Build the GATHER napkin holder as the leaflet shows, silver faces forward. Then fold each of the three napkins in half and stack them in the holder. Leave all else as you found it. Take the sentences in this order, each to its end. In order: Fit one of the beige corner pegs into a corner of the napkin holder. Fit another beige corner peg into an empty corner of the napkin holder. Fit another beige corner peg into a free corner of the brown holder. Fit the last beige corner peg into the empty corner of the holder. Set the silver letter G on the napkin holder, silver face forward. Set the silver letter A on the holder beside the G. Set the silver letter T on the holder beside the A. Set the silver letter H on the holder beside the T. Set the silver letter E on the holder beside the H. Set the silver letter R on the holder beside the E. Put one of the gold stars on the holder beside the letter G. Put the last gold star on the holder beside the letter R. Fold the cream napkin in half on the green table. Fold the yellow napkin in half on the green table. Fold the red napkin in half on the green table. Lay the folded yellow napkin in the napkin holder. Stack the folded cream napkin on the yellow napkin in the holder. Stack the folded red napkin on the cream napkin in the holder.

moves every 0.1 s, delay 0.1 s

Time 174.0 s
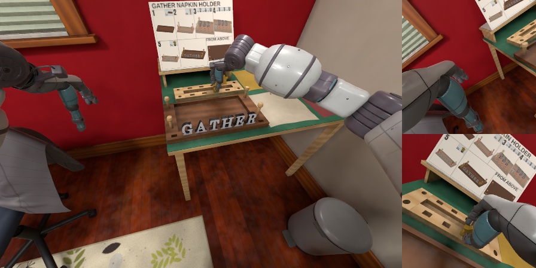C549 R521596422497599516476484596025t521535653i530581654m506580655e619563319 L400581346500600499523499403119t522514652i530370654m506370654e353586238

Rt500504500i500496500m500495500
Rt500504500i500496500m500496500
Rt500504500i500496500m500496500
Rt500504500i500496500m500495500
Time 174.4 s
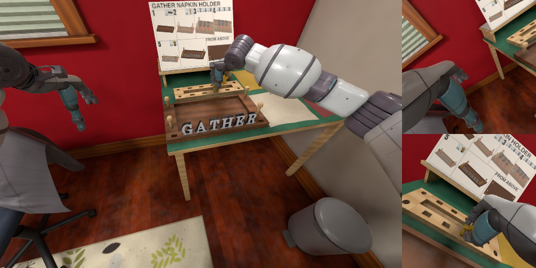C549 R521596422497599516476484596015t521540653i530576654m506574654e619563319 L400581346500600499523499403119t522514652i530370654m506370654e353586238

Rt500499500i500496500m500501500
R499500500t500502500i500499500m500500499
Rt500506498i500498499m500499499
R500500500t501510497i500497498m500497499
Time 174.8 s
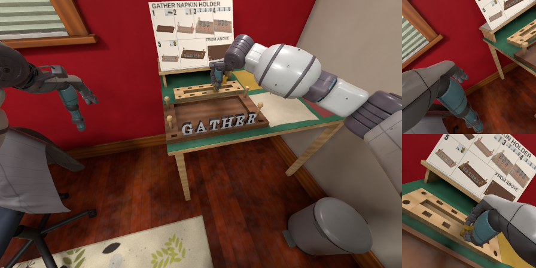C549 R521596422497599516476484596013t521540654i530573655m506573654e619563319 L400581346500600499523499403119t522514652i530370654m506370654e353586238

Rt501510497i500496498
Ri500495499m500496499
Ri500495499
hold
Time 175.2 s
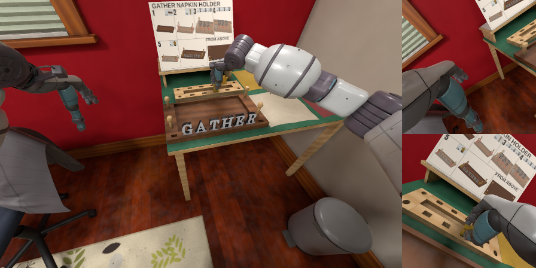C549 R521596422497599516476484596010t522543653i530574654m506572654e619563319 L400581346500600499523499403119t522514652i530370654m506370654e353586238

hold
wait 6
R500495500
R500490500
R500485500
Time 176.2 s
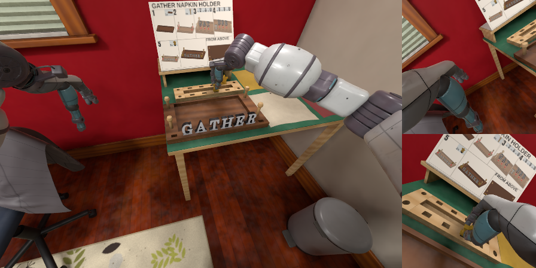C549 R521595422497599516476484596010t522542653i530573654m506572654e619563319 L400581346500600499523499403119t522514652i530370654m506370654e353586238

R500483500
R499481499
R498480498e500489503
R496479494
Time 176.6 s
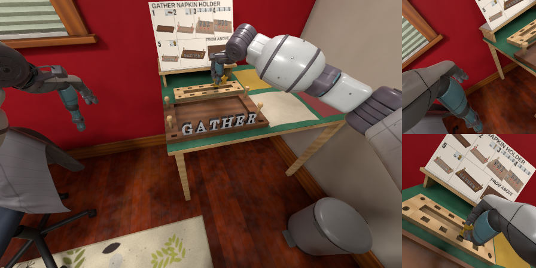C549 R521588422497599516476484596010t522542653i530573654m506572654e619561320 L400581346500600499523499403119t522514652i530370654m506370654e353586238

R494479489
R490484483
R488488479
R485492475
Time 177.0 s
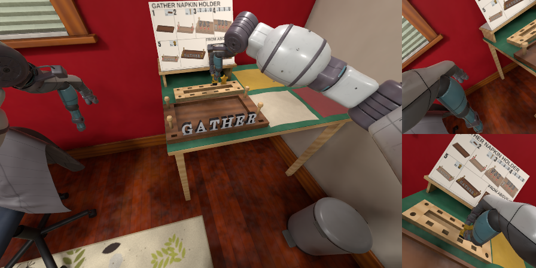C549 R517580417497599516476484596010t522542653i530573654m506572654e619557320 L400581346500600499523499403119t522514652i530370654m506370654e353586238

R484493473
R483494471
R483494470e498496502
R482493469500499500500
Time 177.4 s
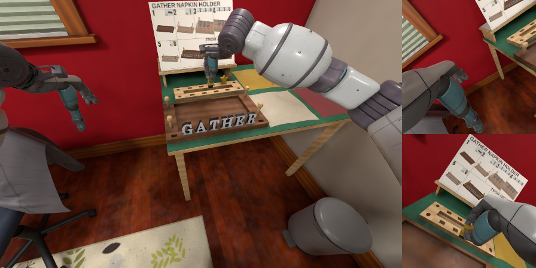C549 R512577407496599516476484596010t522542653i530573654m506572654e619557321 L400581346500600499523499403119t522514652i530370654m506370654e353586238

R481493468
R481494467500499499500
R480494467
R480495467
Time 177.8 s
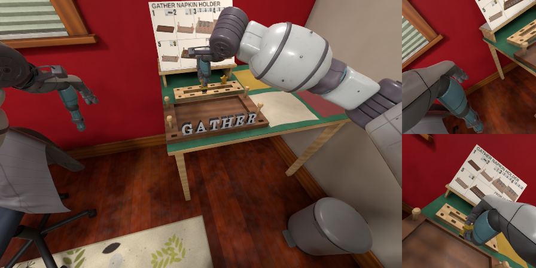C549 R503574392497598517475483595010t522542653i530573654m506572654e617557322 L400581346500600499523499403119t522514652i530370654m506370654e353586238

R480496466e491499506
R480497466500499499500e489498507
R480498466e488499507
R480499466e486501508
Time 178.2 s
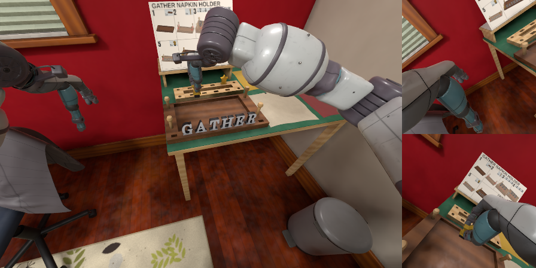C549 R496573380497598517475482595010t522542653i530573654m506572654e613557324 L400581346500600499523499403119t522514652i530370654m506370654e353586238

R480500466500499500500e484502508
R480500467e483502508
R480500467500499499500
R482500468
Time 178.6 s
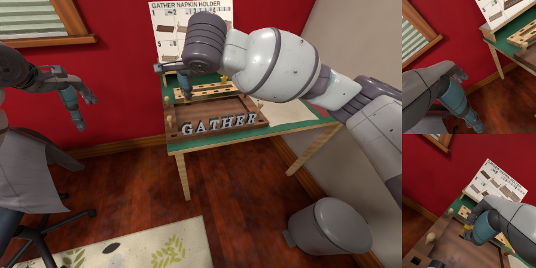C549 R486573364497598518474482595010t522542653i530573654m506572654e607558327 L400581346500600499523499403119t522514652i530370654m506370654e353586238

R482501469
R483500471
R483500471e478500509
R484501473500499499500
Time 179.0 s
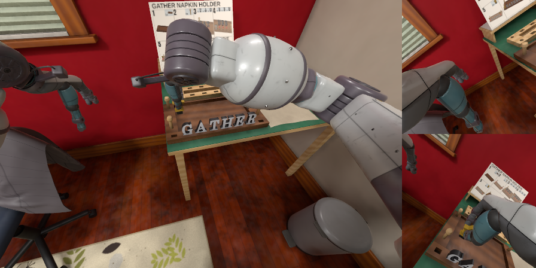C549 R479573352497598518473482595010t522542653i530573654m506572654e598559330 L400581346500600499523499403119t522514652i530370654m506370654e353586238

R486504475
R489511482
R493518489
R497522495
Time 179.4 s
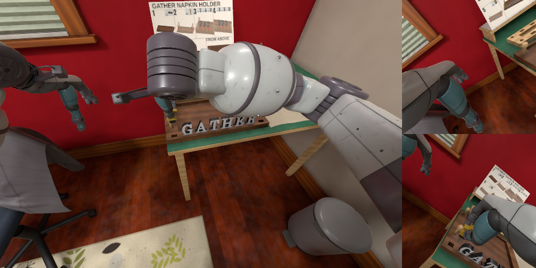C548 R474576343498598519472481594010t522542653i530573654m506572654e590560333 L400581346500600499523499403119t522514652i530370654m506370654e353586238

R499522498e503509497
R500520500
R500518500
R500516500
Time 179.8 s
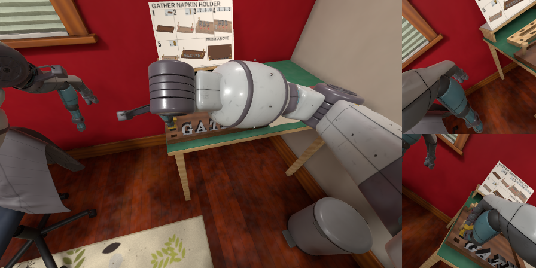C549 R473585342498598518472482594010t522542653i530573654m506572654e590564332 L400581346500600499523499403119t522514652i530370654m506370654e353586238

R500513500
R500507500500500501500
hold
R500500500
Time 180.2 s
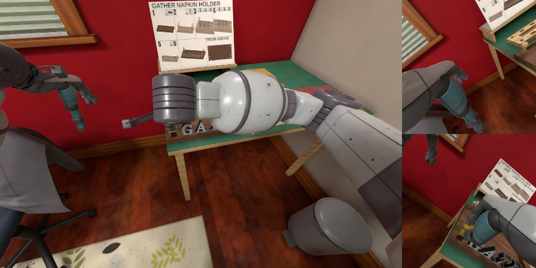C549 R473589342497598518472482594010t522542653i530573654m506572654e592568330 L400581346500600499523499403119t522514652i530370654m506370654e353586238

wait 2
R500501500
R500503501
R500505501
R500505501500499500500
